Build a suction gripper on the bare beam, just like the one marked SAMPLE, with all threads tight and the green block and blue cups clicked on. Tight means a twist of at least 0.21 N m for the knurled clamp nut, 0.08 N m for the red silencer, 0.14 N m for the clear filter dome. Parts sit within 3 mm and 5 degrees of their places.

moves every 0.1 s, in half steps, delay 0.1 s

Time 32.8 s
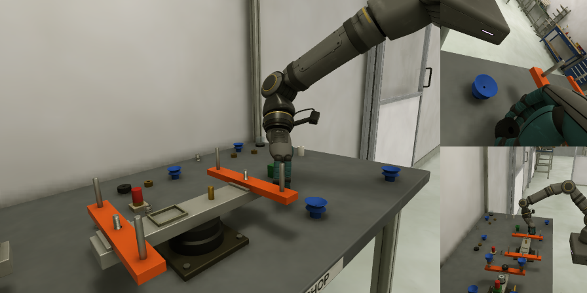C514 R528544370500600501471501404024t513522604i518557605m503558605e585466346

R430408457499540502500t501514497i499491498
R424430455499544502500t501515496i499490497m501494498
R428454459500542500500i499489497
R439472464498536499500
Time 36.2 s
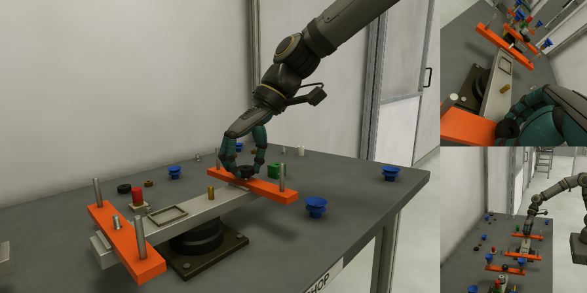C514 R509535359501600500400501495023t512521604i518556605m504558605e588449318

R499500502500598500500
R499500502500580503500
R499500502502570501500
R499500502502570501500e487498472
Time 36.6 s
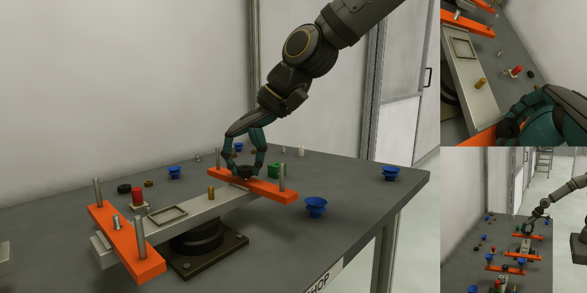C514 R509535359501600500412501548023t512522604i518557605m504558605e587448310

R499502502500572500500t504516495
R499500502500574500500
R499500502502580501500
R498500503503594500500
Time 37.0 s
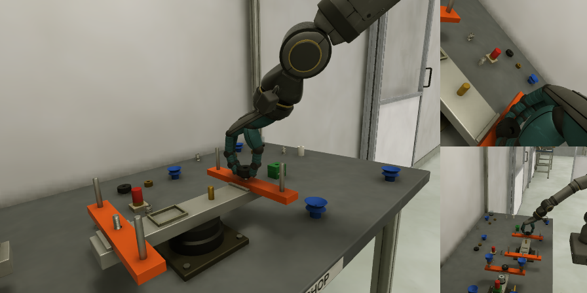C514 R509535359501600499437501578023t513522604i518557605m504559605e585448307

R499500504503616500500
R499500504503632500500
R499500504503642500500
R499500504501644498500
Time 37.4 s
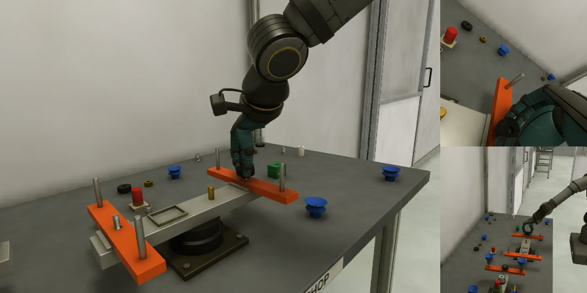C514 R508535360500600499495501600023t514522604i518557605m504558605e574451308

R499500504500646500500
R502500504500646500500
R502500504500644500500
R503500502501644498500
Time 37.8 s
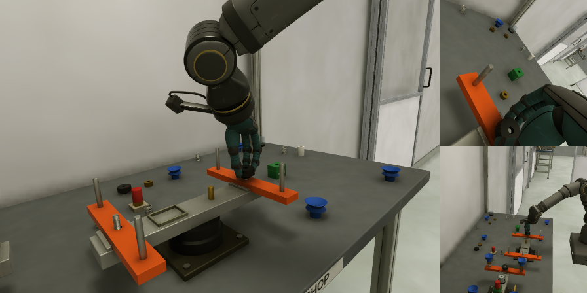C514 R508535360499600500569501573023t514522604i518557605m504558605e559460313

R503500502500642497500
R502500501498624499500
R502500501498600499500
R502500501500564500500
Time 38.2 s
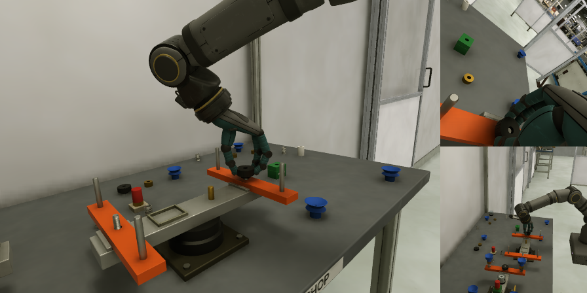C514 R509535360500600500600500506023t514522604i518557605m504558605e549472320

hold
hold
hold
Rt501515496i499489497
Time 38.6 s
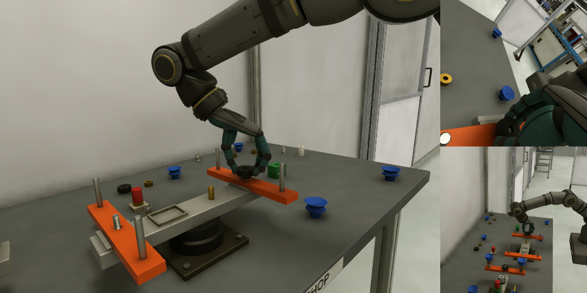C514 R509535360500600500599500485023t514522604i518557605m504558605e548474322

hold
Rt501509498i499494498m500496499
Rt500502500i500499500m500499500
Rt500499500i500501500m500501500
Rt500499500i500501500m500502500
R500500500500482500500t500498500i500502500m500502500
R500500500500440500500t500498500i500502500m500503500
R501500498500398500500t500494500i500506500m500505500
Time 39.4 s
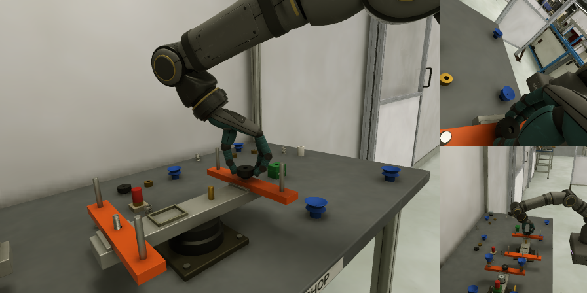C514 R509535360500600500600500494029t514520604i519560606m504561605e549473321

R501498498500368500500t499495500m500503500
R501498498500358500500i499503500m500502500
R500498500500354500500t499498500
R498498499500352500500
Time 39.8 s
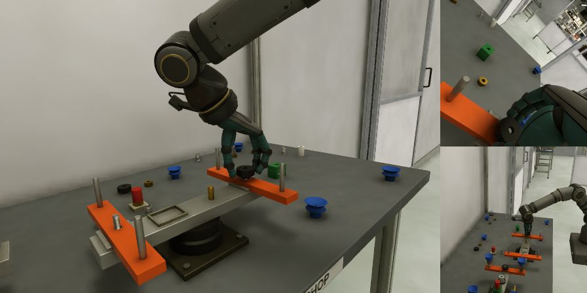C514 R509535360500600500577500564037t513515604i518565606m504564605e558461312

R500498497500352500500
R500498497500352500500
R501498498500354500500
R501498498502360501500
